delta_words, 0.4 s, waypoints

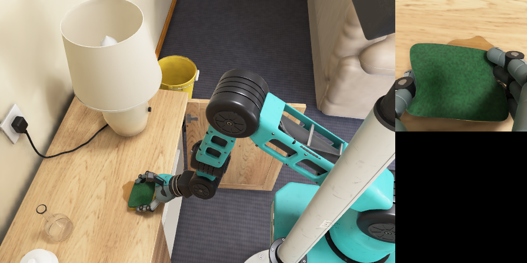R -160 890 428, -81 57 12, 5 -14 99, 70, tips 0 -47 121, 19 31 123, 0 37 123, -19 37 123. Camera 1716, 0 81 59, 100 0 0

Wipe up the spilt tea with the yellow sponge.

R left 19 down 1 away 29 tipaway 0 close 16t500506501i500500500m500495499r500496500
